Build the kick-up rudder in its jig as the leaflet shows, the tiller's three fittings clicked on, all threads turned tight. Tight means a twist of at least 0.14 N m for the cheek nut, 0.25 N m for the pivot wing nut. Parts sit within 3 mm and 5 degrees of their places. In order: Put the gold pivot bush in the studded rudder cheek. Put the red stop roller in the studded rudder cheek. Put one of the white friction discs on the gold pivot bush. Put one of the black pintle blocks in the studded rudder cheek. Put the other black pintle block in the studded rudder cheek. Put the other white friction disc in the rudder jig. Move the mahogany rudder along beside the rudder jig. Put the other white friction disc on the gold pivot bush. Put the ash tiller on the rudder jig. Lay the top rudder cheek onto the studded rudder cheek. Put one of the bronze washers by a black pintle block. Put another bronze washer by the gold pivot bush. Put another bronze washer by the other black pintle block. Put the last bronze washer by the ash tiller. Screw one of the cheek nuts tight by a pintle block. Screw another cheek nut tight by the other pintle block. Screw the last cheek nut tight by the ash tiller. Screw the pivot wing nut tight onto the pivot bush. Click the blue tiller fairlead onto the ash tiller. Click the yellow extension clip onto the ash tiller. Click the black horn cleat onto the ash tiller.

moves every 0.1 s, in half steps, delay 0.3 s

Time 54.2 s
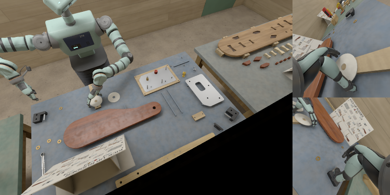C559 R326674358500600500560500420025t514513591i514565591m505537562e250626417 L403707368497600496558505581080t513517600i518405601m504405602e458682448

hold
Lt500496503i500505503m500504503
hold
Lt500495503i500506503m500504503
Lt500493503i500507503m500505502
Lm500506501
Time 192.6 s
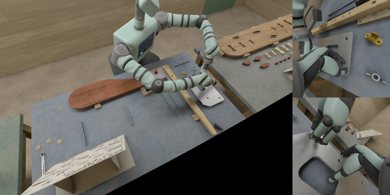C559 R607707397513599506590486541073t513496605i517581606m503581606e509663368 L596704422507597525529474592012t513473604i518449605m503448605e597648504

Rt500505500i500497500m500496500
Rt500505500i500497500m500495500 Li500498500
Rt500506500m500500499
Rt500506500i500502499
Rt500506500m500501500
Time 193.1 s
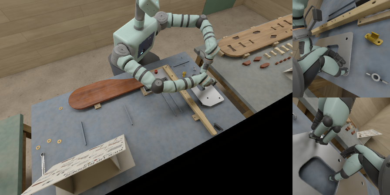C559 R607707397513599506590486541064t513500604i517577606m503577606e509663368 L596704422507597525529474592012t513473604i518449605m503448605e597648504

Rt500506500
Rt500505500i500501500 Li500498501
Ri500496501m500498500
Rt501513500i500489501m500495500
Rt501522497i500483500m500492499 Li501497501
Rt502526496i500483499m500491499
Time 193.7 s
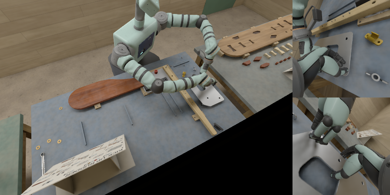C559 R607708397513599506590485541059t513506604i517579605m503578605e509663368 L596704422507597525529474592012t513473604i518449605m503448605e597648504

Ri500483499m500491499
Rt501526496m500491499 Li500497500
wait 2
R498494501 L498494501
R498488501 L498490501
R496482502 L498484501i500500501
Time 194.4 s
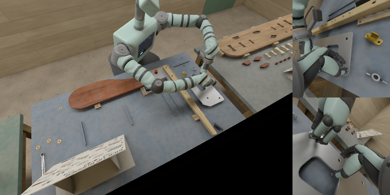C559 R607708397513599506590485541055t513508605i518575605m503576605e509663368 L596704422507597525529474592012t513473604i518448605m503448605e597648504

R496476502 L496478502i500502500e499486494
R496468502 L496472500
R495462502 L496468502
R494454501 L496464502
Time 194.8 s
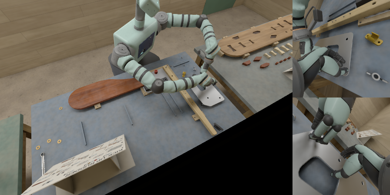C559 R607706397513599507590485541055t513508605i518575605m503576605e509662367 L597702422507597525529474592013t513473604i518446606m503448605e597646505

R496452500 L496462502i500501500
R496456502 L498462501
R496460502 L497464499
R496466500 L496470500
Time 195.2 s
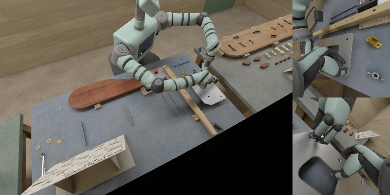C559 R607699397514599507590484541055t513508605i518575605m503576605e509658366 L596695422508597525529474592012t513473604i518448605m503448605e597642505

R496474500 L496478502i500499500
R496482500
R496488502499500503500 L498494501
Li499499500
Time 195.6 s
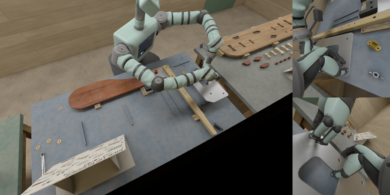C559 R607692397514599507590485541055t513508605i518576605m503576605e509655366 L596688422507597525529474592012t513473604i518449605m503448605e596639505

hold
R496492500498500501500 Li500498500
hold
hold
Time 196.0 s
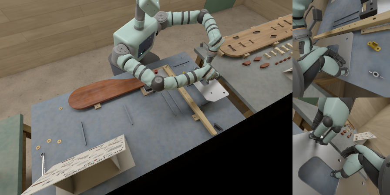C559 R607691397513599507590485541055t513508605i518576605m503576605e510654366 L597687422507597525529474592012t513474604i517449605m503448605e596638505

B493498496
B481495488
B469492479
B458490472
B449488467
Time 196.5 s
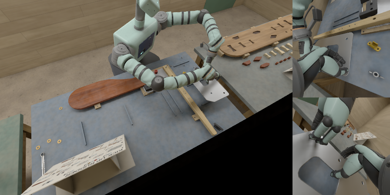C559 R605692396513599506590486540055t512508605i518576605m503576605e504654367 L595688421507597525530474592013t513474604i518448605m503448605e593638504

R491492504 Li500500501 B444487464
B442487462
B443487462
B447487465
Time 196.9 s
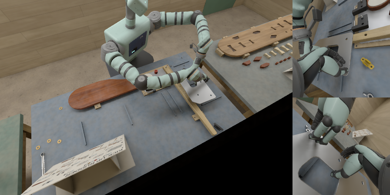C559 R577691393514599505594485532055t512508605i518575605m503576605e473654372 L569687418510597524538474589013t513474604i518448605m503448605e575638501

B454489470
B464491476
Rt503526495i499483499m501491499 L503500501 B475494484
B488497493
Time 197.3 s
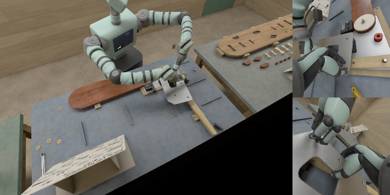C559 R545691392515599503597485521055t512508605i518575605m503576605e440655383 L540687418513597523548474584013t513474604i518448606m503448605e556639499

Li500500499
hold
hold
hold
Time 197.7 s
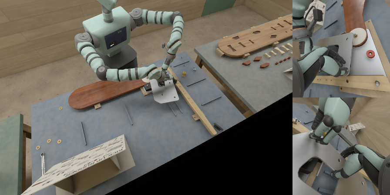C559 R533691392515599503597485517055t514508605i517576605m504576605e431655387 L529687419513597522551474582012t513474604i518449606m503448605e550639498

hold
Rt500526495
Lm500499500
hold
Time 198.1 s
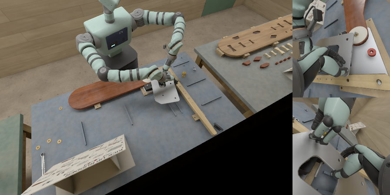C559 R533691392515599503597485518055t514508605i517576605m504576605e431654386 L529688419513597522551474582012t513474604i518448605m503449605e550638499

hold
R491490509499514503500 L504496509500506500500
R485490516499526503500 L510494517500510500500
R484490518500530500500 L513494518499512498500i500500501
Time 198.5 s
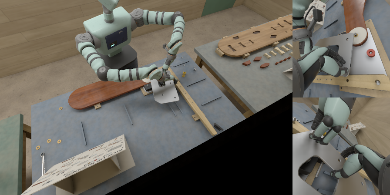C559 R534692392515599503597485517055t514508605i517576605m504576605e431655386 L530688418513597522551474582013t513474604i518448605m503448605e550638499

R485492516500530500500 L513496514500512500500
R485494516499530503500 L516498510500512500500
R485494516499530503500 L516498510500512500500
R485492516501530502500 L515496509500512500500
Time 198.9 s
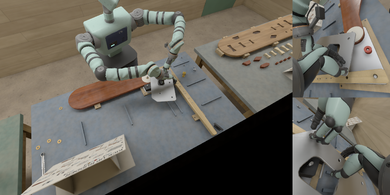C559 R531691395515599500599485499055t513508605i517576605m504576605e428650384 L532687421515597521557474578013t513474604i518449605m503448605e551639501

R486492517501532502500 L512496508499512498500
R486492517501532502500 L512496508499512498500
R486492517501530502500 L511496506500510500500
R485492516499530503500 L510498502502512499500
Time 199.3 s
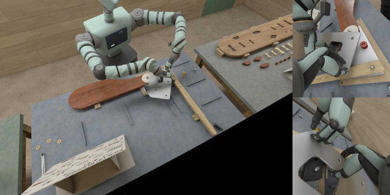C559 R529691397514599496596485476055t513508605i517576605m504576605e428647384 L536687423516597519564475572012t513474604i518449606m503448605e551640503

R485492516499530503500 L511498499500512500500i500499499
R487492515501530502500 L511496499500512500500i500498499
R485494516501530502500 L508496499499512498500
R485492516501532502500 L505498498499512498500i500499500
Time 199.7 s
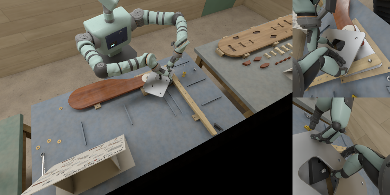C559 R526691401513599493587485454055t513508605i517576605m504576605e431645386 L540687424518597518571474566012t513474604i518449606m503448605e551641502

R487492515500532500500 L505498496500512500500
R488494517499530503500 L506498495500512500500i500501500
R485494516501530502500 L506498493500510500500
R485496516501530502500 L503500492499512498500
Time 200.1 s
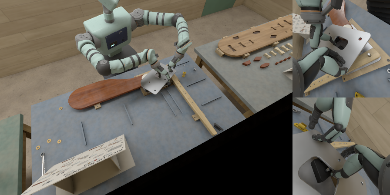C559 R524691403511599490574485434055t513508605i517576605m504576605e435643389 L542687423520597516576475559013t513474604i518447605m503448605e551642500

R487498515501530502500 L500502491499512498500
R490502511501530502500 L500506487500512500500
R491504509501528502500 L502508486500510500500i500500501m500500501
R494500505501518502500 L500504491501506497500
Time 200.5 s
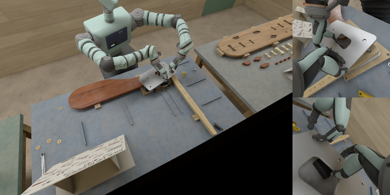C559 R521692406508599487557485419055t513508605i517576605m504576605e441641394 L544688421521597514582475552013t513473604i518448605m503448605e550644497

hold
L496496500
R495492502502500499500
R496494502
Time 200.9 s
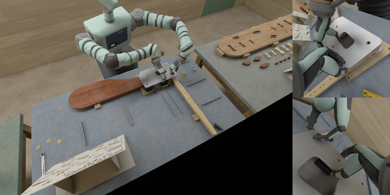C559 R521694408505599486542485411055t513508605i517576605m504576605e444640397 L545690418522597513585474547013t513473604i518448606m503448606e548645493

Lm500500499
hold
hold
R499492503 L499496503
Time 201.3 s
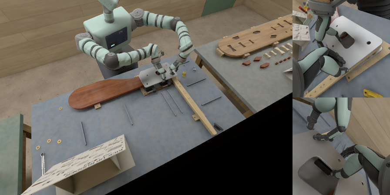C559 R520694408506599486542485411055t513508605i517576605m504576605e444640397 L545690418522597513584474547012t513473604i518449606m503449605e548645493

R501494502502498499500 L502498504
R499496503 L500502504
R496500502 L497504503
R496502502 L496506502
